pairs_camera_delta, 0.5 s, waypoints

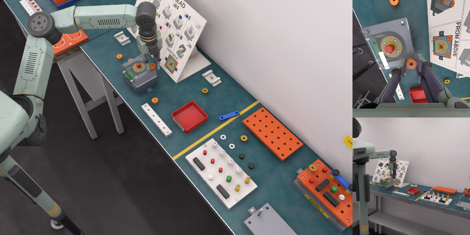R -97 -214 1382, 3 56 83, 91 -36 21, 23. Base. Camera 1144, -3 -56 -83

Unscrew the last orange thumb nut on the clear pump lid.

position x=+0 y=-1 z=+1 rotation rx=-0.7 ry=-19.2 rz=-28.0 grip=-9
